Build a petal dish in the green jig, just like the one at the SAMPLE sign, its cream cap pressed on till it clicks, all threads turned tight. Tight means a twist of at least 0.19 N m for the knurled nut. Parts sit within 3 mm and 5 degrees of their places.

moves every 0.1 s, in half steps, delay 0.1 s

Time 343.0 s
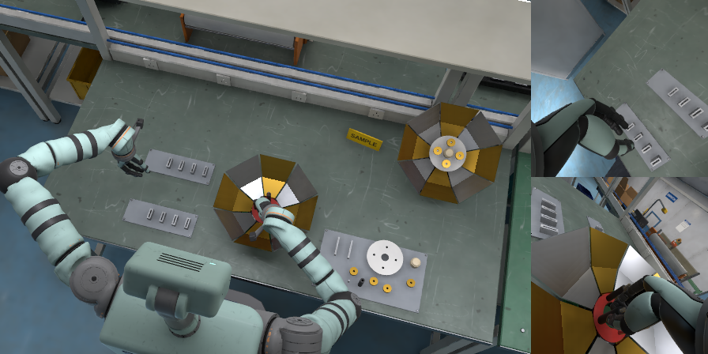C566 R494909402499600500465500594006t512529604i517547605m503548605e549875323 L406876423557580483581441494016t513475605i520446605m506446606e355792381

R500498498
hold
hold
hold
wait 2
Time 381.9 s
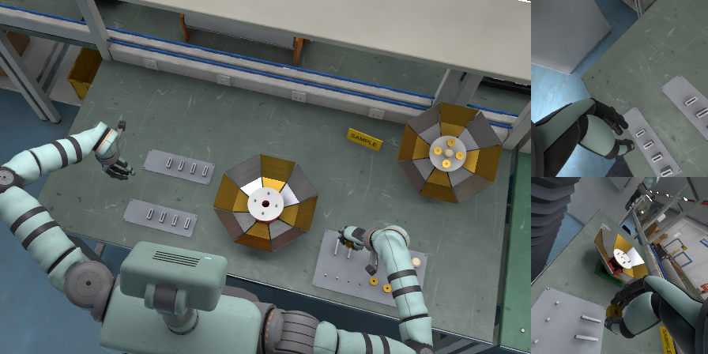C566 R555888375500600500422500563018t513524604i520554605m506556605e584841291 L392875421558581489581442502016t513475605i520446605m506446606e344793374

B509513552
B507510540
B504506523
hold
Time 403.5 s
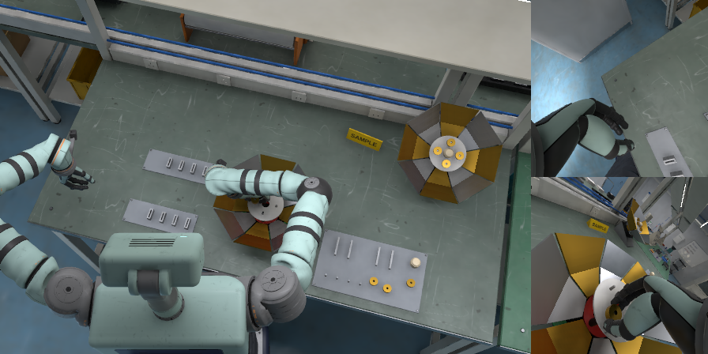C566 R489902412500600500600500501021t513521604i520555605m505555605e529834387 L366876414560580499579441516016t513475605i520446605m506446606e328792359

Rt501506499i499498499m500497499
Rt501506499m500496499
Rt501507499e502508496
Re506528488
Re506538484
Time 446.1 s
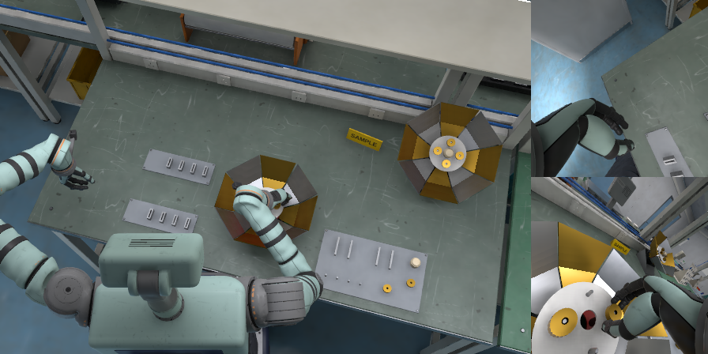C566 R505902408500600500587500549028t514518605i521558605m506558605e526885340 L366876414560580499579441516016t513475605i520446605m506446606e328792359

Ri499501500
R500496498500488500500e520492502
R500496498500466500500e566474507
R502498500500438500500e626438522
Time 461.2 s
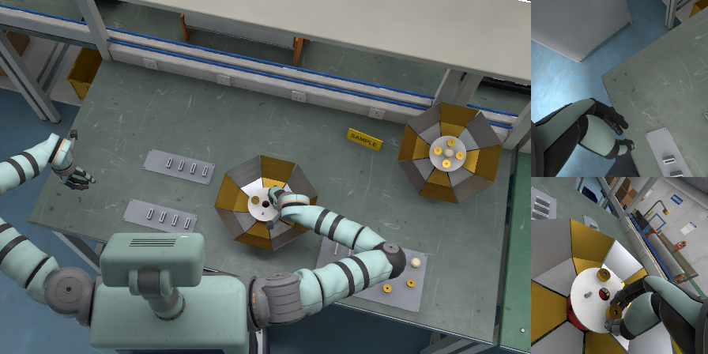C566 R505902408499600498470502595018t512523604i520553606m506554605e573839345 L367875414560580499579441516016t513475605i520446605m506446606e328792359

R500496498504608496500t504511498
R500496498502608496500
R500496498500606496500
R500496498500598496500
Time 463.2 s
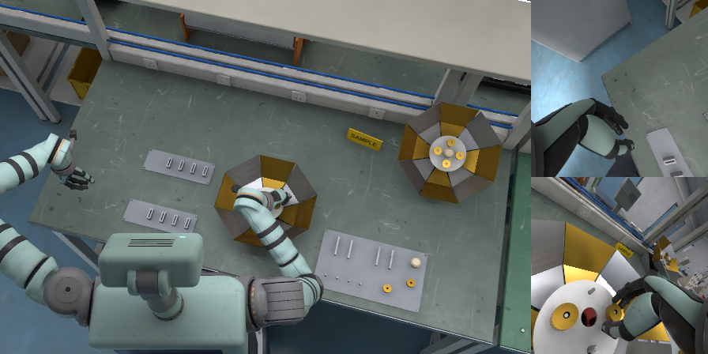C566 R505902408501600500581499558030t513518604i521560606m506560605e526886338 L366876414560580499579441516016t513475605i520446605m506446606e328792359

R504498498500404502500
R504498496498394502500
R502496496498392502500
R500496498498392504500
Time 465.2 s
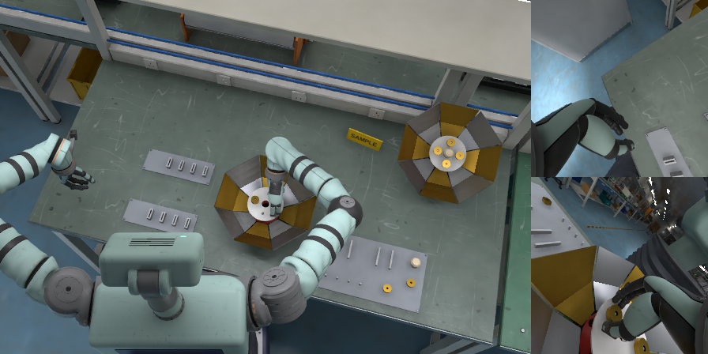C566 R505902407499600500494500400030t513518604i521560606m506560605e549839376 L367876414560580499579441516016t513475605i520446605m506446606e328792359

R500496498500392498500
R500496498502390498500e476486518
R500496500502392500500t500503500i499496499m500499500e484476516
R500496498500392500500t500506500i499493499m500495500
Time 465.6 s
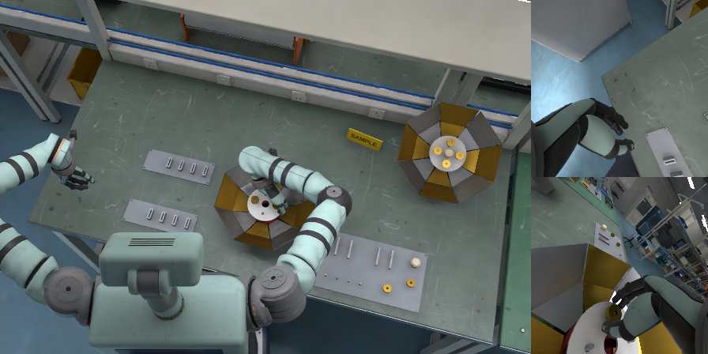C566 R505902408499600500570501429030t513518604i521560606m506560605e542836382 L366876414560580499579441516016t513475605i520446605m506446606e328792359

R502498498500394498500i500494500e508502494
R502498498500416498500t499505500i500496500m500495500
R502496498500442500500t499500500i500496500m500495500
R502498498500470500500i500500499m500495500
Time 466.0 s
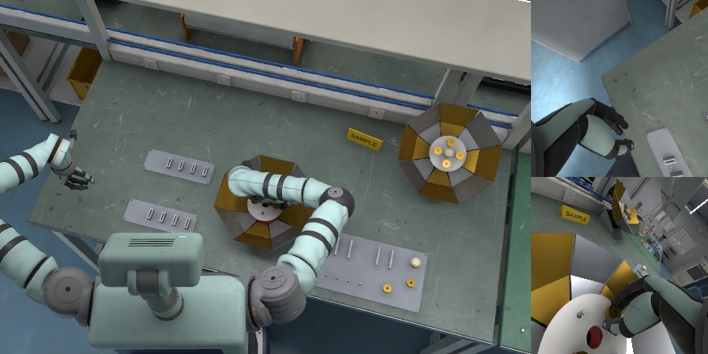C566 R505902408500600500600500492021t514521605i520555606m506555605e543835381 L366876414560580499579441516016t513475605i520446605m506446606e328792359

Rt500503499i500499500m500499500
Rt500509498i499498499m500500499
R500498498500500500500t500511497i499496499m500499498
Rt500509498m500499499
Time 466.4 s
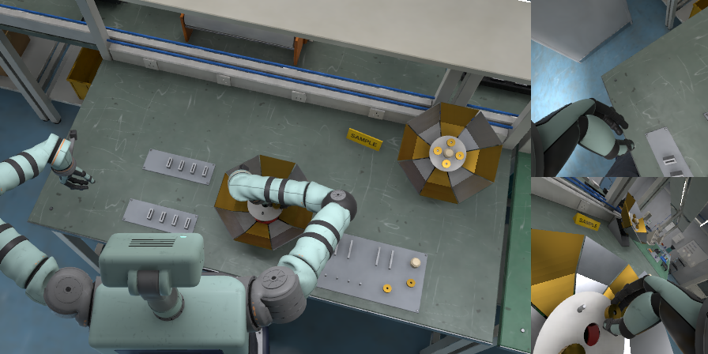C566 R505902408500600500600500500020t513522605i520554605m506554605e545837379 L367876414560580499579441516016t513475605i520446605m506446606e328792359

Rm500497499
hold
Re502510496
Rm500498499e502522490
R502498498502504500500e500522492
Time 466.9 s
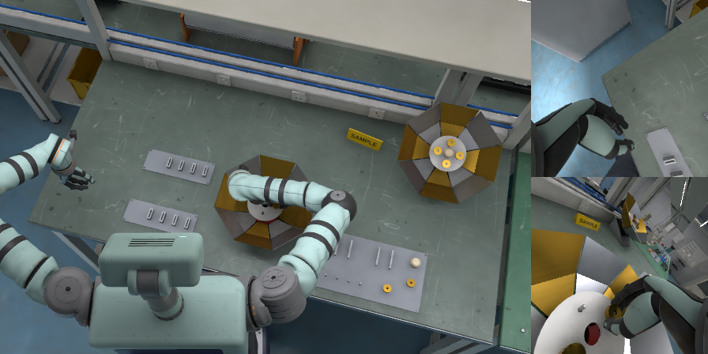C566 R505902408500600499600500500019t513522604i520554605m506554605e545837379 L366876414560580499579441516016t513475605i520446605m506446606e328792359

R502498498502526500500e492502504
R502498498500550500500
R502496498500578500500
R502498496500598502500
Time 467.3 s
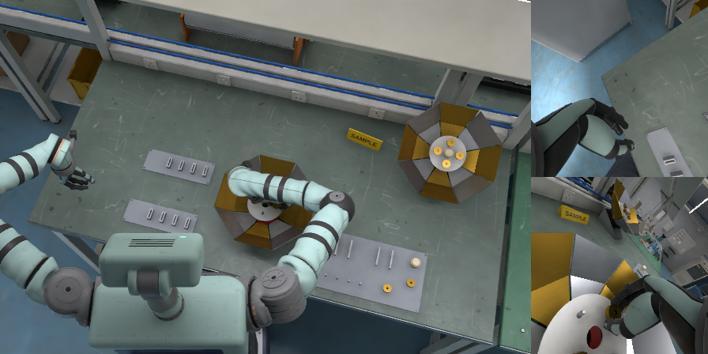C566 R505902408500600500598500480019t512522604i520554605m506554605e543838380 L366875414560580499579441516016t513475605i520446605m506446606e328792359

R502498498500606502500
R502496498500608500500t502508498
R502496496500606500500
R502498496500606502500e526506484
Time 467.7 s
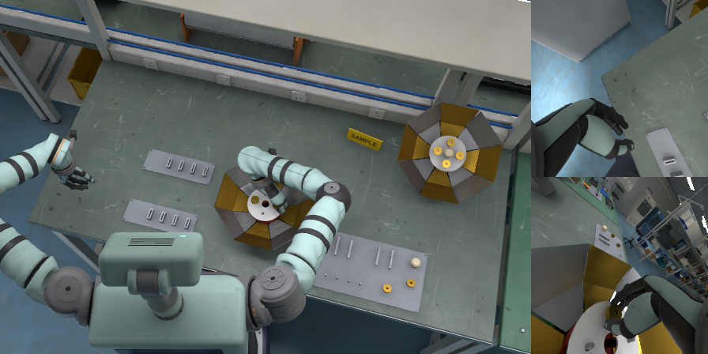C566 R505902408500600500554500416019t512522604i520554605m506554605e541832383 L366876414560580499579441516016t513475605i520446605m506446606e328792359

R502498498500606502500
R502498498500606500500
R502498496500606502500
R502498496500606502500
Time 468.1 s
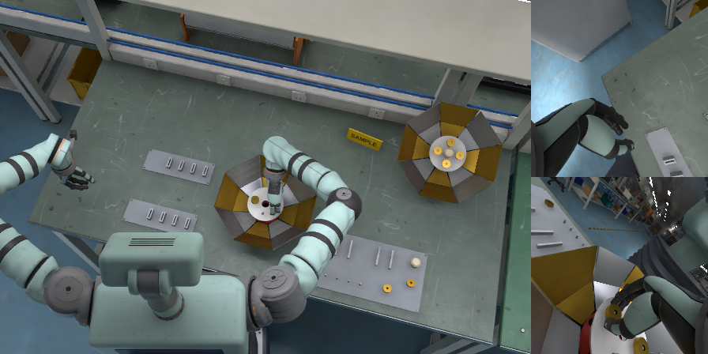C566 R505902408501600500475500403019t513523604i520554605m506554605e549833378 L367876414560580499579441516016t513475605i520446605m506446606e328792359

R502498498500606500500t503507499
R502498498502606500500
R502498498502606502500e559484437
R502498498502606502500
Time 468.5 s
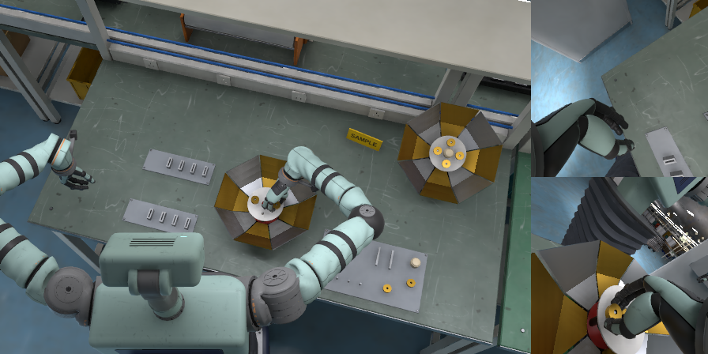C566 R505902408501600499412500453019t513523604i520554605m506555605e562833366 L367875414560580499579441516016t513475605i520446605m506446606e328792359

R502498498502608500500
R502498498502606500500
R502498496502592500500
R498498494502578502500e516506470
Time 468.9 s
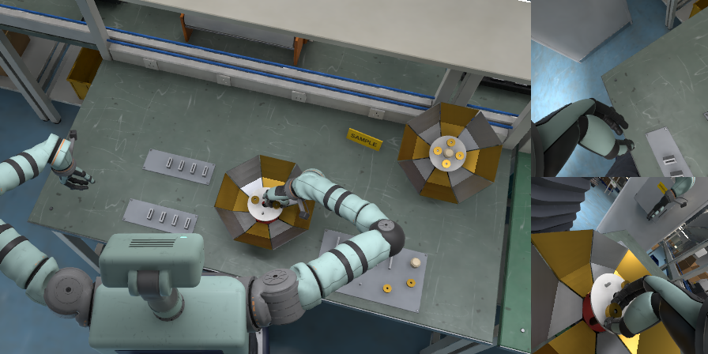C566 R505902408501600499406502533019t513523604i520555605m506555605e572826355 L367875414560580499579441516016t513475605i520446605m506446606e328792359

R498498494502578502500e511558454
R500498496502592500500
R502496498504604498500
R502496502504610498500m499495499
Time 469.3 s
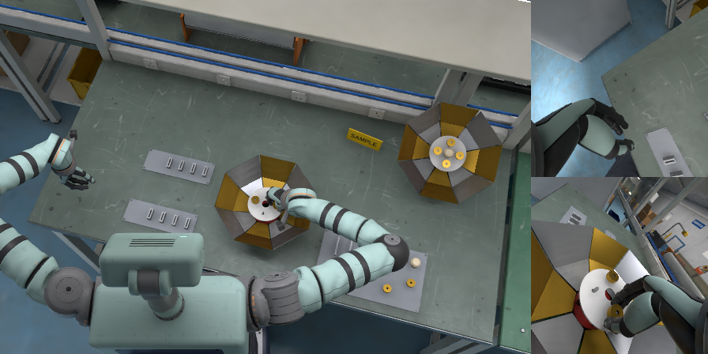C566 R505903407500600498445502584018t514524605i520553605m506556605e574834347 L367876414560580499579441516016t513475605i520446605m506446606e328792359

R502496502504610498500
R504496500504608496500
R502496498502608496500
R502496498502608496500
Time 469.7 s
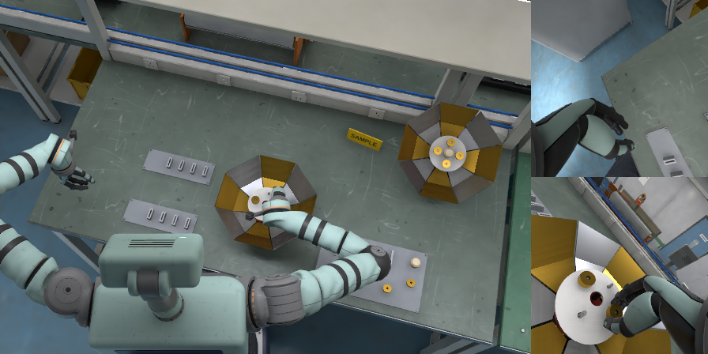C566 R505903408499600499526501597019t513523605i520554605m505555605e564854347 L366876414560580499579441516016t513475605i520446605m506446606e328792359

R500496498502594496500
R500496496502560496500e412568493
R498496498502532496500
R492492504504522498500m500497499e379578452
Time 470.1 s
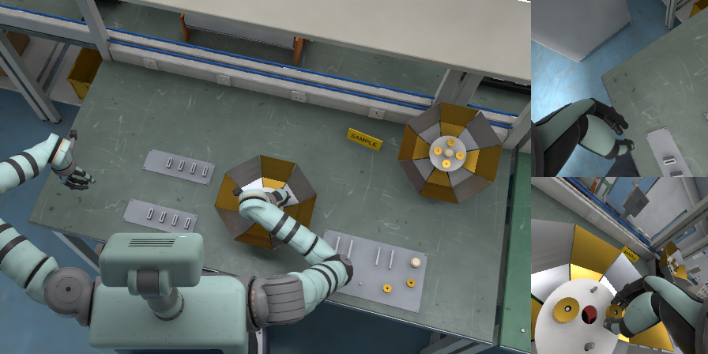C566 R505902408499600500580501560019t513523605i520554605m505554605e544874347 L366876414560580499579441516016t513475605i520446605m506446606e328792359

R500496498500518498500t501503500i500498500m500499500e361582436
R508502490t499499500i500502500m500499499
R504500494500502496500t498498500i500503500m500500499
R504498496t498497500i500503500m500501500
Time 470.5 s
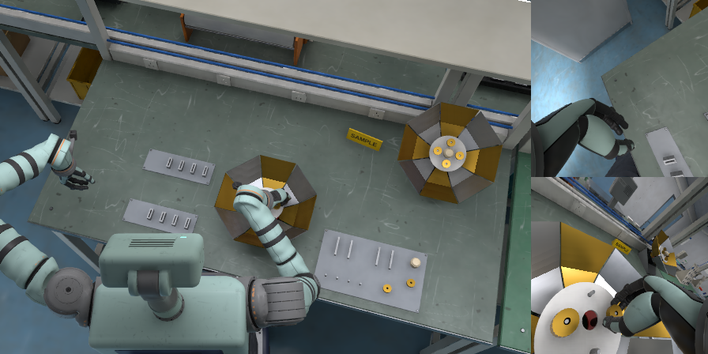C566 R505902408499600500587501549019t515523605i520553605m505556606e524886339 L366876414560580499579441516016t513475605i520446605m506446606e328792359

Rt499497500i500503500m500502500
Rt499496500i500504500m500503500
Rt499496500i500505500m500504500
Rt499498500
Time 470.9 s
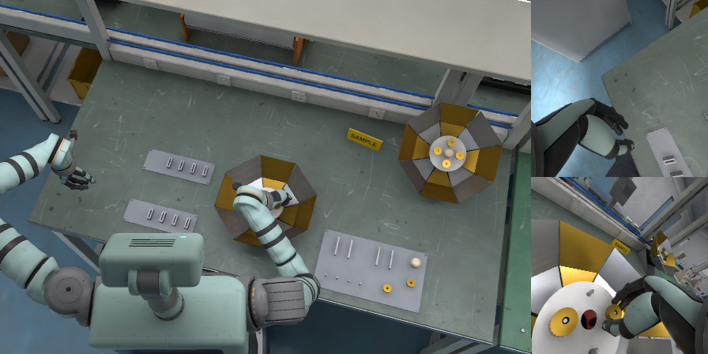C566 R505902408500600500587500549025t514520605i520557605m505558605e524886338 L367875414560580499579441516016t513475605i520446605m506446606e328792359

hold
hold
R502496498500486500500e514496498
R500492496502464498500
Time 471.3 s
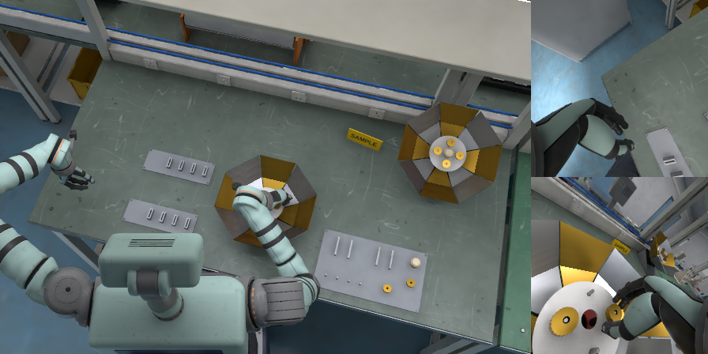C566 R505902408500600500587500549031t513517605i520561605m505560605e524886338 L366876414560580499579441516016t513475605i520446605m506446606e328792359

R500488498504436498500
R502488498500410500500
R506490496498396500500
R506490496498392502500t500503500
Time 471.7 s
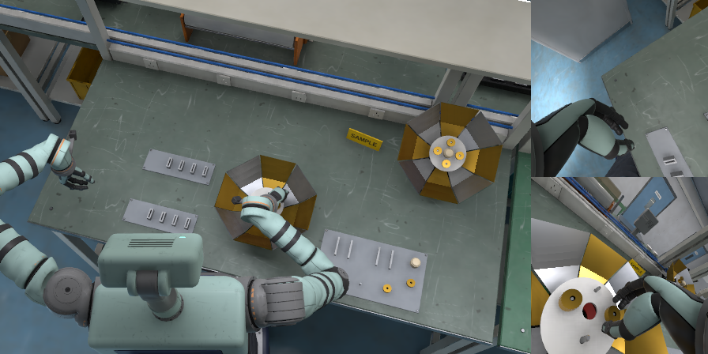C566 R504901408502600502556497583031t513517605i520561605m505561605e547875341 L366876414560580499579441516016t513475605i520446605m506446606e328792359

R502488498498392504500t500507500i500495500m500495500
R500488496498392504500i500490500
R500490496500394502500t500506499m500495500
R502494498500396504500t500505500i500496500m500495500
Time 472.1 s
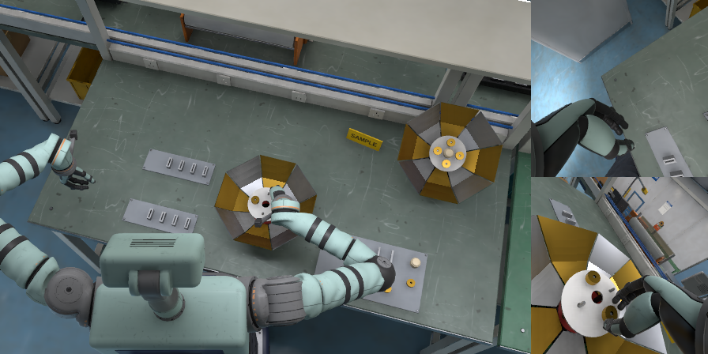C566 R505899407501600501477499597022t513522605i520557605m505557605e570850340 L367875414560580499579441516016t513475605i520446605m506446606e328792359

R504494500498398504500t500501500m500499500
R506494504500402502500t500504499i500499500m500498499
R504496504500404502500t501507498i499496499m500496498
R500494502498398504500
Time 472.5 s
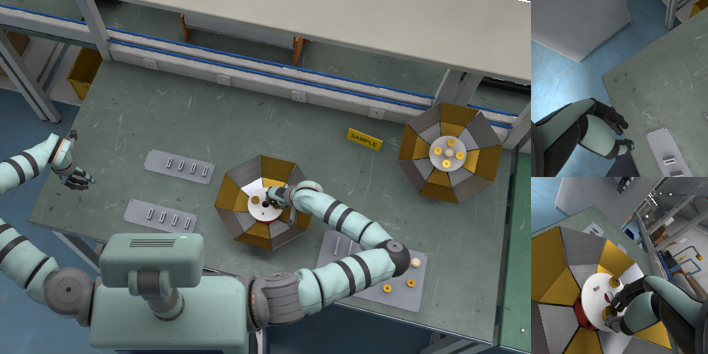C566 R505899407500600501415500552015t513526605i520553605m505554605e574833346 L367876414560580499579441516016t513475605i520446605m506446606e328792359

R498494500498394504500t500498501i500500501m500500501
R496494500500392502500t499497501i500502501m500502501
R496494500500392500500t500501500i500499500m500499500
R498496500498392500500t500499500i501500500m500498500
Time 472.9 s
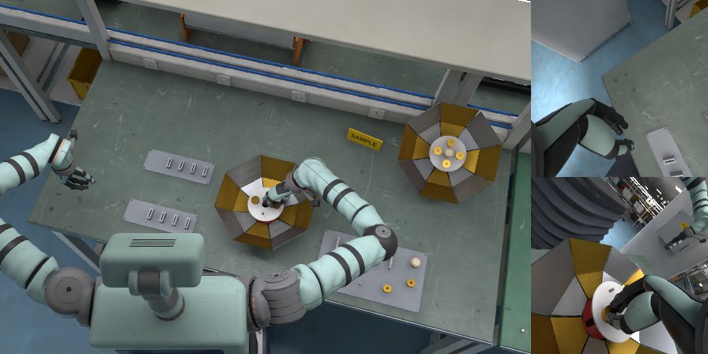C566 R505899408498600500403498476010t513529604i520551606m505553605e567837358 L367875414559580499579441516016t513475605i520446605m506446606e328792359

R498496498498402500500
R498496498500426498500i500501500
R500496498500454498500
R500496498500478498500
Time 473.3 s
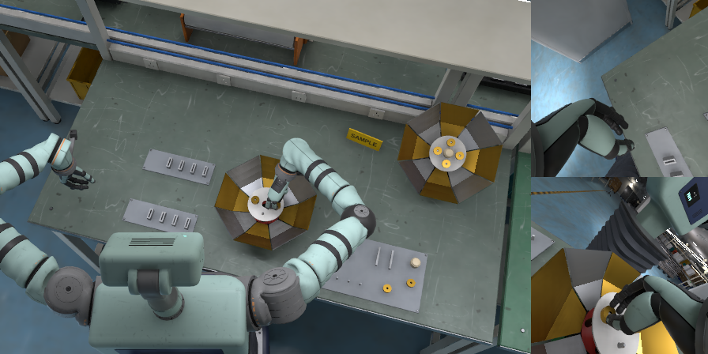C566 R505899408498600499442498418010t513528604i520551605m505551605e556838370 L367876414560580499579441516016t513475605i520446605m506446606e328792359

hold
hold
hold
R502500498
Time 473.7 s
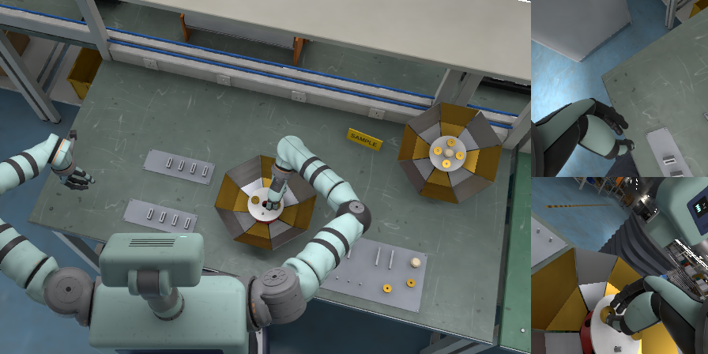C566 R505899408499600499450498413010t513528604i520551605m505551605e554838372 L367875414560580499579441516016t513475605i520446605m506446606e328792359

R504502498
R502504498
R502506498
R502510498500504500500
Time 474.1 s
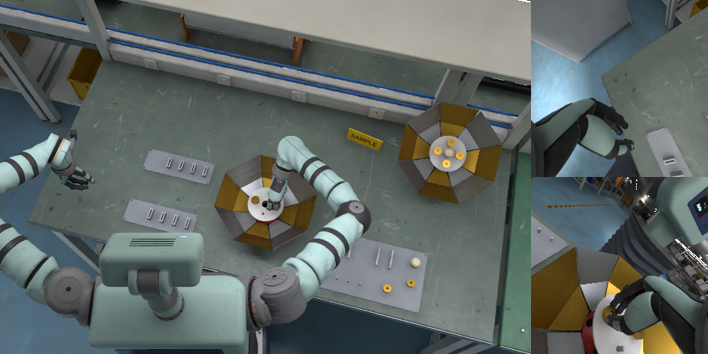C566 R505899408499600498450498413010t513528604i520551605m505551605e554838372 L367876414560580499579441516016t513475605i520446605m506446606e328792359

R502514498500508500500m501501501
R502518500500516500500i501502501
R502522500500526500500
R504522500500536498500
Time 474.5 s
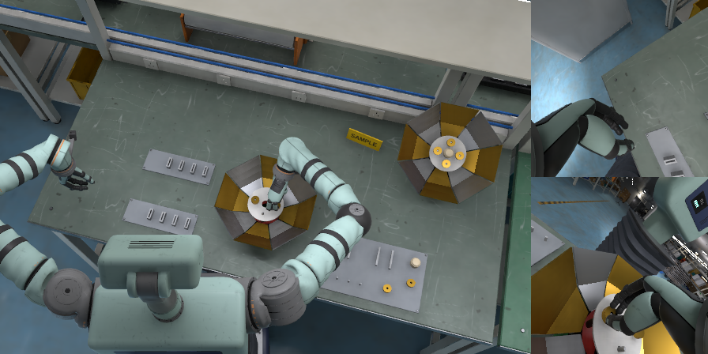C566 R505900408498600498444498417009t513528604i520549604m505550604e554839371 L366875414560580499579441515016t513475605i520446605m506446606e328792359

R504522502500544498500t500500501i500504502m500503502
R504522502500546500500
R504522502500548500500i500505502m500503502
R504522502500548498500t501500500i500506502
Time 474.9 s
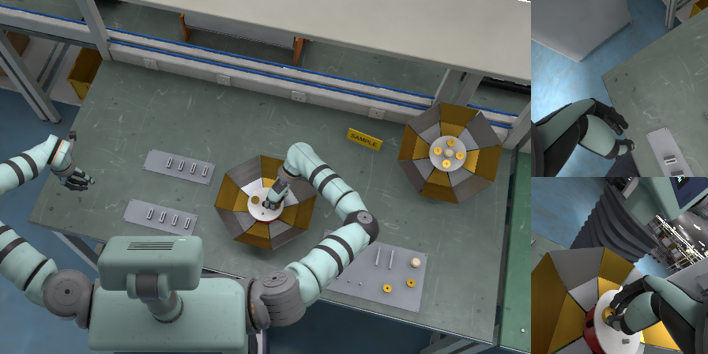C566 R505900407498600499422498438009t512528605i520548604m506550604e559839366 L366875413560580499579441515016t513475605i520446605m506446606e328793360

R504522502500548498500m500503502
R504522504500548500500t502499500i500507502
R504522504500548500500
R504522502500548498500i500507503
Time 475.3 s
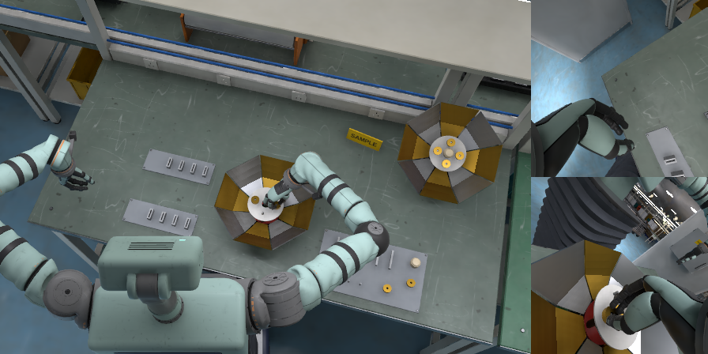C566 R505900407498600499405498470009t512528604i520549604m506551605e565839359 L366875413560580499579441515016t513475605i520446605m506446606e328793360

R504522502500548498500i500508503m500503503
R506522504500548500500t503499501
R506522504500550500500i500510503
R506522504498550498500t501499500i500511502
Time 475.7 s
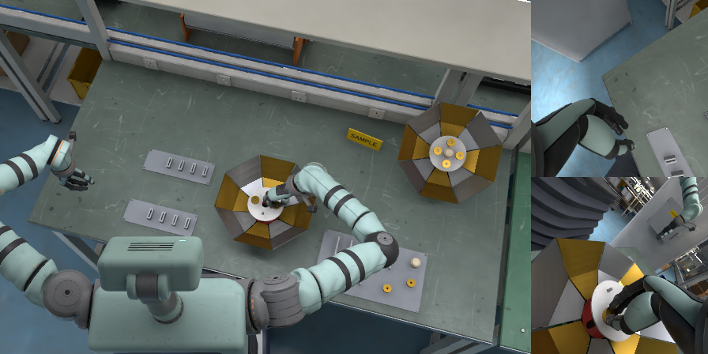C566 R505900407497600500400497505009t513528605i520548605m505551605e570838352 L366875413560580499579441515016t513475605i520446605m506446606e328793360

R506524504498548498500
R508524506498548498500i500512502
R510524504498548498500i501512503
R510522504498548498500i501501500
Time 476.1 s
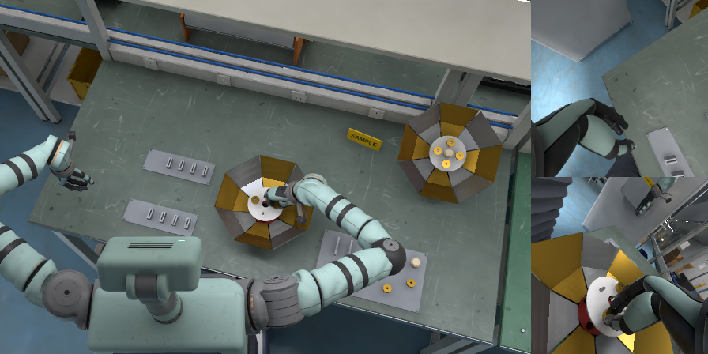C566 R505900407498600501409497541014t514526605i519554606m506551604e573835347 L366875413560580499579441515016t513475605i520446605m506446606e328792360

R510522502498548498500t500502500i501494499m499503504
R512522500498548498500i500492498
R512522500498548498500
R512522500496550498500t502503499m498503504
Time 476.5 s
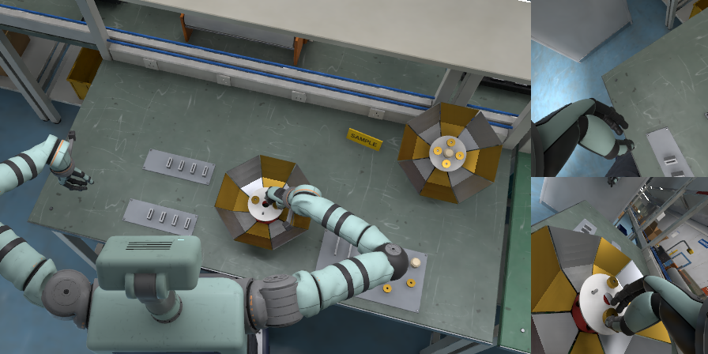C566 R504900407498600502429497570014t512526605i520554606m506551604e575836344 L366875414560580499579441516016t513475605i520446605m506446606e328792360

R512522500496550500500m498502504
R514524500498550500500
R514522500498550498500t502502500m498501503
R510520500498550498500
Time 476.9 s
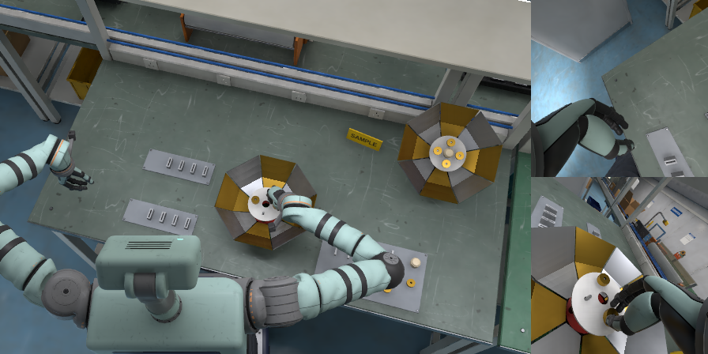C566 R505900407499600503458497591012t514528604i520551605m505554607e573844340 L366876414560580499579441516016t513475605i520446605m506446606e328792360

R506520500498550500500t500499501i500499500m499496499
R504520500498548500500m499495498
R506520500498546498500t501498501m500495498
R506520498498540498500t503498501
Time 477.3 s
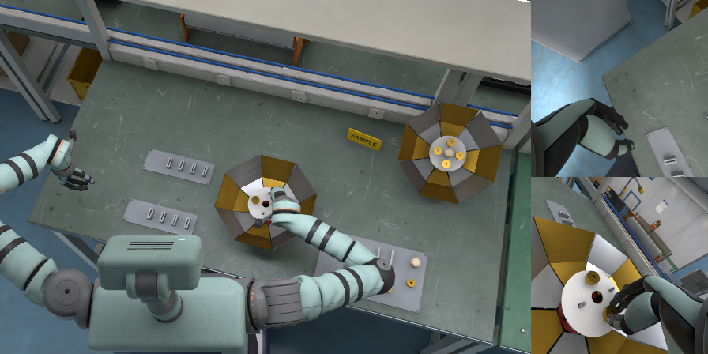C566 R505900407499600502494498600011t511530603i521551605m503556609e568854340 L366875414560580499579441515016t513475605i520446605m506446606e328792360

R508520498500532498500t504497501
R508520498500518498500t505497502m501495498
Rt506497502
R508520496498504500500t507496502i499502500m501495497
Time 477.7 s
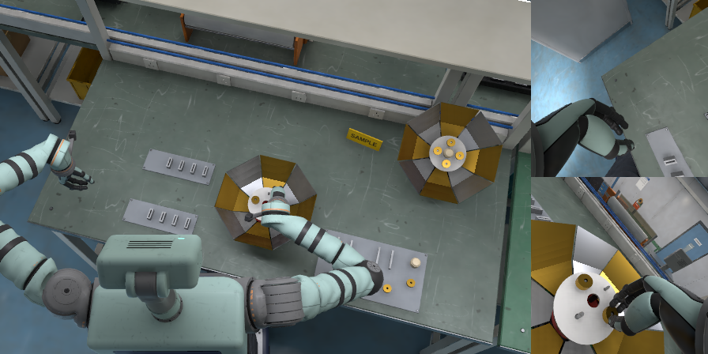C566 R505900407500600503516497599010t509529603i521550605m504555608e563861340 L366876414560580499579441516016t513475605i520446605m506446606e328792360

Rt508496502i498502501m501494497
Rt508495502m501493496
R504520498i498501501m501493496
R504518496t508495502
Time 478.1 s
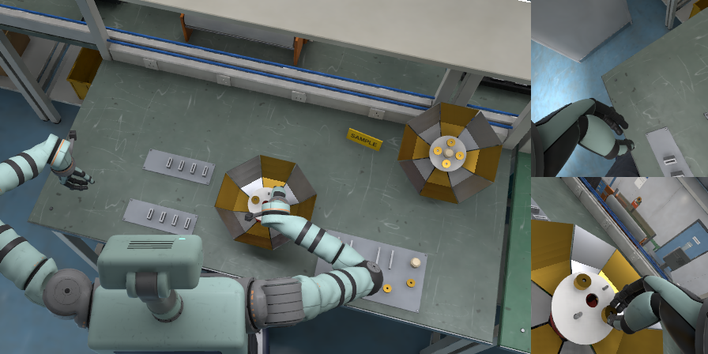C566 R505900408500600503517497599010t511529604i520550605m505553606e563861340 L366875414560580499579441516016t513475605i520446605m506446606e328792360

R504512496t508495502
R504504496m500493496
R502492494t508492501i500504500m500495496
R500474494t507486500i500511500m500502497
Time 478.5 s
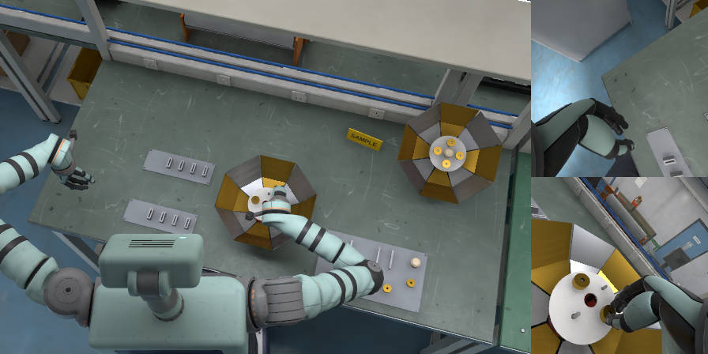C566 R506899408501600502517498599010t515528605i519551606m506550604e563861340 L367876414560580499579441516016t513475605i520446605m506446606e328793360

R500462496t501486499i501511500m500512502e506484514
R500474496t495494499i501508500m499513503
Rt494499499i501503500
R500496500
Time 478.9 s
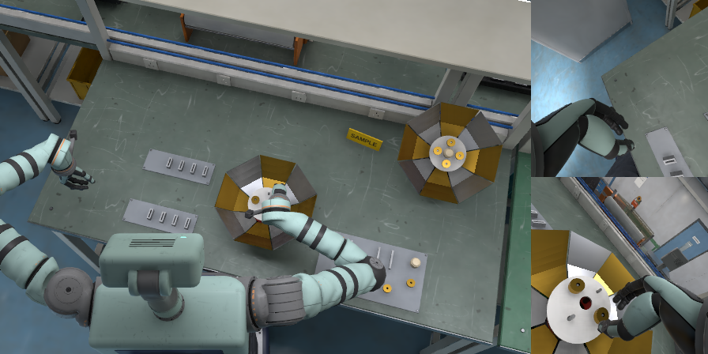C566 R506894407501600502517498598033t516515605i520562606m506559605e564859342 L367875414560580499579441516016t513475605i520446605m506446606e328792359

hold
Rt499501500e496506496
Re478536480
Re456568465
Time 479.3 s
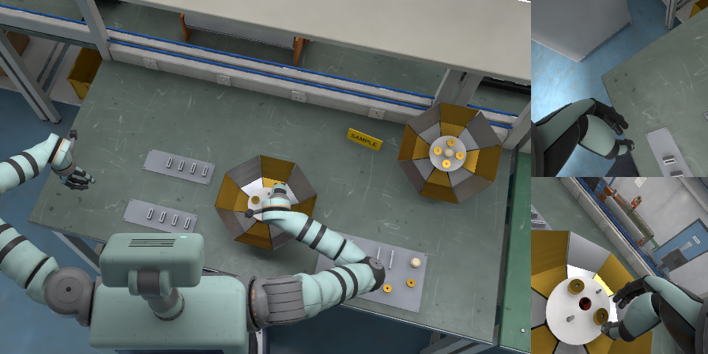C566 R506894407500600502517498598033t513517604i520562606m505561605e564859342 L367875414560580499579441516016t513475605i520446605m506446606e328792359

Re439580457
Re427576457
Re419570461
Re412564465
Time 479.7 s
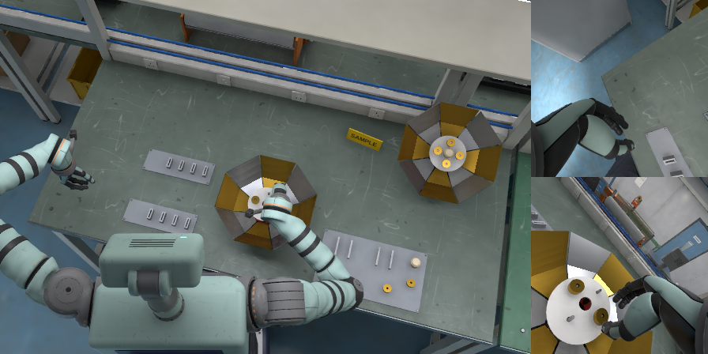C566 R506894407500600501517499598032t513517605i520562606m505561605e551875333 L367875414560580499579441516016t513475605i520446605m506446606e328792359

Re404556469
Re412542475
Re448520487
R500498498
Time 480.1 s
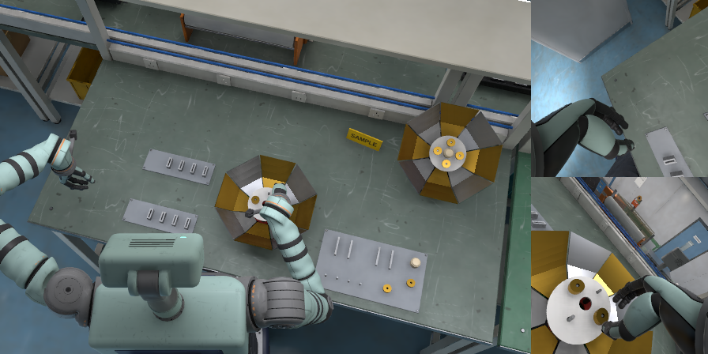C566 R506894407500600501517499598032t513517605i520562606m505561605e532887326 L366875414560580499579441516016t513475605i520446605m506446606e328792359

hold
hold
R518480486500492500500
R540464471500482500500
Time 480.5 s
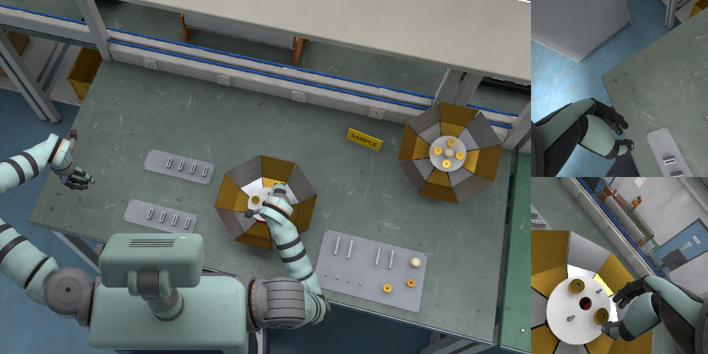C566 R506894407500600501516499599032t513517605i520562606m505561605e530887325 L367876414560580499579441516016t513475605i520446605m506446606e328792359

R563472455500464500500
R583488441498446500500
R591494435498438500500e599444411
R593496435498438500500e575444413
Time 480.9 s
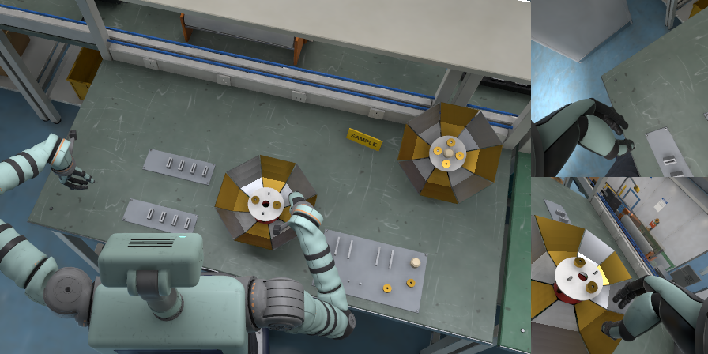C566 R521889396501600501484499599032t513517605i520562606m505561605e545881315 L366876414560580499579441516016t513475605i520446605m506446606e328792359

R589500439498446500500e553448421
R585506441500454502500e533456432
R581514443500466502500e515468440
R577524445498476500500e503480448
